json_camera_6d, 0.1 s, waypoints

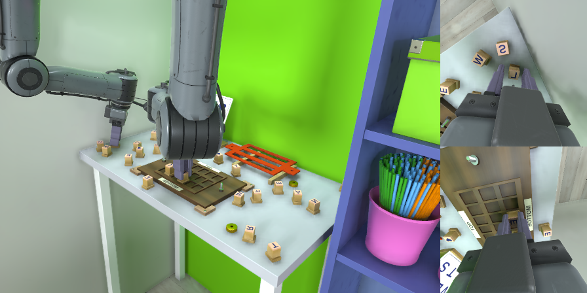R -103 73 950, -4 91 41, -68 27 -68, 19. L -362 -25 1181, -25 90 36, -14 -40 90, 40. Base. Camera 495, 4 -92 -40
{"right": {"position": [-0.103, 0.073, 0.950], "rotation": [0.734, 0.302, -0.608, -0.677, 0.273, -0.683], "gripper": 0.019}, "left": {"position": [-0.362, -0.025, 1.181], "rotation": [-0.958, -0.177, -0.224, -0.136, -0.404, 0.904], "gripper": 0.040}, "base": [0.000, 0.000, 0.000]}

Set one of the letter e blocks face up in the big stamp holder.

{"right": {"position": [-0.103, 0.073, 0.950], "rotation": [0.735, 0.303, -0.607, -0.677, 0.274, -0.683], "gripper": 0.030}, "left": {"position": [-0.362, -0.025, 1.181], "rotation": [-0.959, -0.180, -0.217, -0.129, -0.404, 0.906], "gripper": 0.000}, "base": [0.000, 0.000, 0.001]}
